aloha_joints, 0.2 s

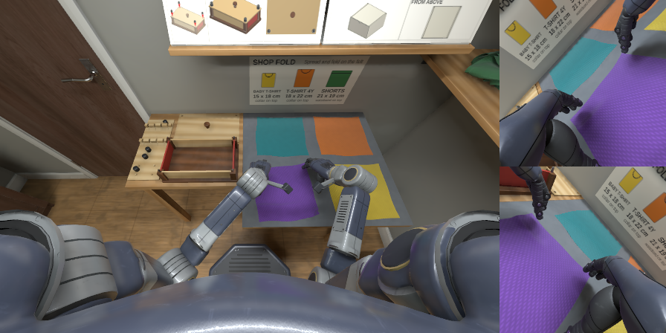R joints 48 -4 -24 102 25 -71 -46, 424 -253 60, 1 1 -100, 94 33 2, 96, tips 15 -12 123, 21 106 124, 4 106 125, -12 107 121, -28 101 103. L joints -54 8 12 91 -19 -65 30, 417 -54 60, 1 -1 -100, -96 27 -2, 96, tips 15 12 123, 21 -104 125, 4 -106 125, -12 -107 121, -28 -104 102. Torso joints 660. Base. Head 0 60. Camera 99 -1 724, 50 0 -87, 0 -100 0
[-0.949, 0.135, 0.209, 1.591, -0.335, -1.129, 0.517, 1.00, 0.015, 0.012, 0.123, 0.021, -0.104, 0.125, 0.004, -0.106, 0.125, -0.012, -0.107, 0.121, -0.028, -0.104, 0.102, 0.836, -0.062, -0.426, 1.776, 0.439, -1.240, -0.796, 1.00, 0.015, -0.012, 0.123, 0.021, 0.106, 0.124, 0.004, 0.106, 0.125, -0.012, 0.107, 0.121, -0.028, 0.101, 0.103, 0.660, 0.000, 0.000, 0.000, 0.001, 1.048]

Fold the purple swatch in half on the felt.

[-0.982, 0.123, 0.191, 1.610, -0.391, -1.183, 0.637, 1.00, 0.015, 0.012, 0.123, 0.021, -0.106, 0.125, 0.004, -0.106, 0.125, -0.012, -0.106, 0.122, -0.029, -0.104, 0.102, 0.836, -0.125, -0.422, 1.834, 0.374, -1.220, -0.738, 1.00, 0.015, -0.011, 0.123, 0.021, 0.106, 0.124, 0.004, 0.106, 0.125, -0.012, 0.107, 0.121, -0.028, 0.101, 0.103, 0.660, 0.000, 0.000, 0.000, 0.001, 1.048]
